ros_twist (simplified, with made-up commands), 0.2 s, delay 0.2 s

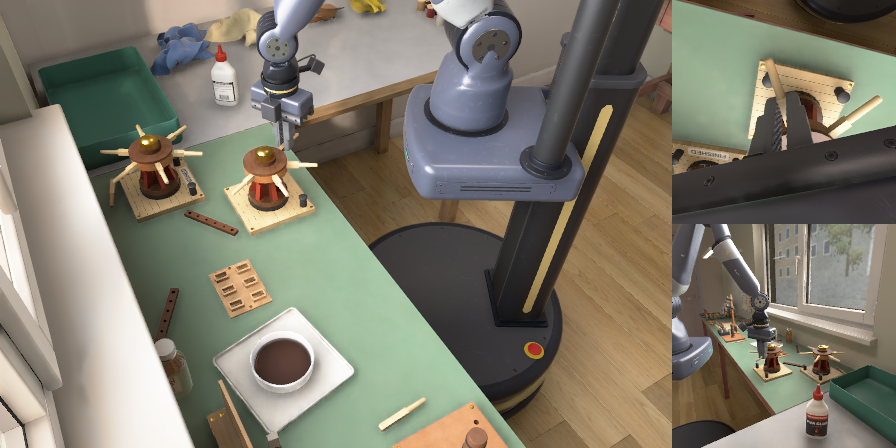R 413 42 111, -1 0 -100, -86 50 1, 8. Base. Camera 302 968 833, 1 -70 -72, -100 -2 1

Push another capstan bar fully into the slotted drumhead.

twist: {linear: {x: 0.016, y: 0.026, z: -0.001}, angular: {x: 0.00, y: 0.00, z: 0.00}}
gripper: {position: 0.000}
cmd_vel: {linear: {x: 0.000, y: 0.000}, angular: {z: 0.00}}
